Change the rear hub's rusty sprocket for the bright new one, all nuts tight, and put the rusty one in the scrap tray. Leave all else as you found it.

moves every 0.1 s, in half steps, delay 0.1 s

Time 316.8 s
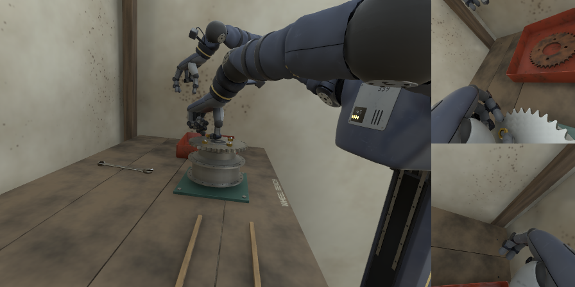C513 R471502459500600500414500551061t515509624i524584625m506585625r490540566l479539559e553454501 L493533396497600504567505426011t521472608i518437608m507456574r490460566l479461560e541485301

L540502492t498498499
L544498513
L522500526
L482500524
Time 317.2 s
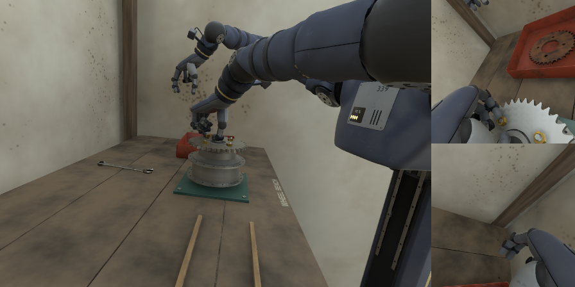C513 R470502459500600500414500551061t515509624i524584625m506585625r490540566l479539559e553454501 L499534396497600504567505426009t517469606i517434609m507456574r490460566l479461560e541485299

L454500509
L453500487
L465500479
L475500487
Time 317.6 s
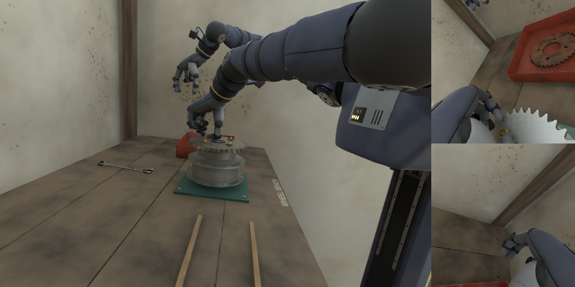C513 R471502459500600500414500551061t515509624i524584625m506585625r490540566l479539559e553454501 L493533396497600504567505426011t520472608i518437608m507456574r490460566l479461560e541486301

hold
hold
hold
hold
